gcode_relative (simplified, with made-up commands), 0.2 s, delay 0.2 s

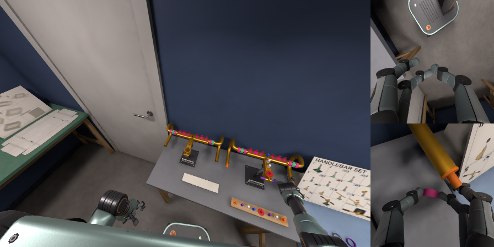R 445 -605 822, 36 -50 -79, -66 -73 16, 41, tips 0 -27 147, 12 43 147, -12 19 147. L 193 268 943, -2 -2 -100, -81 58 0, 8, tips 0 6 144, 12 -33 146, -12 -5 145. Base. Head 6 47. Camera 130 8 1693, 68 7 -73, 11 -99 0

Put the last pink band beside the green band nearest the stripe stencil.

T1 G91 G1 X0.3 Y0.1 Z5.5 A0.0 B0.0 C0.0 S39.5
T2 G91 G1 X0.0 Y0.0 Z0.0 A0.0 B0.0 C0.0 S6.9
